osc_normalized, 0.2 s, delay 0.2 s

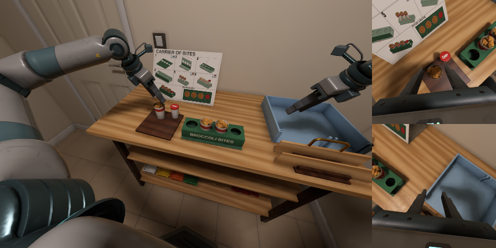R 683 -190 158, 33 27 -90, 64 -77 0, 50. L 561 386 137, 40 -17 -90, -39 -92 0, 71. Camera 130 36 459, 66 31 -68, 42 -91 0

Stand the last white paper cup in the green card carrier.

[0.000, 0.000, 0.000, 0.000, 0.000, 0.000, 0.22, 0.007, -0.003, -0.107, 0.000, 0.000, 0.000, -0.10]
